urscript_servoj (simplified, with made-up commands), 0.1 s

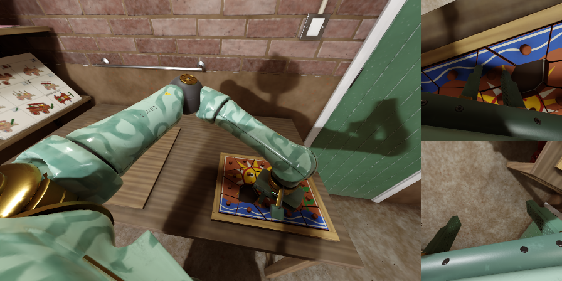R joints 100 78 -70 122 -129 132 -159, 402 -364 999, 1 1 -100, 42 91 1, 110. L joints 107 15 -109 105 114 -85 110, 439 24 837, 0 0 -100, 6 100 0, 32. Torso joints 242. Base. Head 37 42. Camera 175 50 1283, 59 45 -67, 60 -80 0
right: servoj([1.7529, 1.3671, -1.2291, 2.1365, -2.2513, 2.3093, -2.7673])
right: rq_move(0)
left: servoj([1.8602, 0.2675, -1.8978, 1.8298, 1.9927, -1.4868, 1.9210])
left: rq_move(182)
set_torso([0.242])
set_base([0.000, 0.000, 0.0000])
set_head([0.6444, 0.7310])

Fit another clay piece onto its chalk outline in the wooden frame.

left: servoj([1.9115, 0.2890, -1.8784, 1.8571, 2.0529, -1.5131, 1.9139])
set_base([0.000, 0.000, 0.0002])
